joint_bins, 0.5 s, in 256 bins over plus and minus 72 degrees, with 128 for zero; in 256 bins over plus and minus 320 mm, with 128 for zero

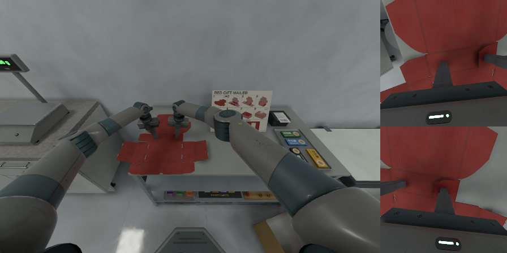R joints 74 -9 -101 34 94 -67 41, 726 97 22, 0 14 -99, 2 -99 -14, 0. L joints 61 30 -70 63 72 -79 30, 724 247 16, 1 -14 -99, 1 -99 14, 0. Torso joints 789. Base. Head 0 45. Camera 138 2 717, 70 0 -71, 0 -100 0

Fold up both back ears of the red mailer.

127 127 128 125 128 128 126 1 134 138 128 133 127 117 125 1 128 128 128 128 128 128
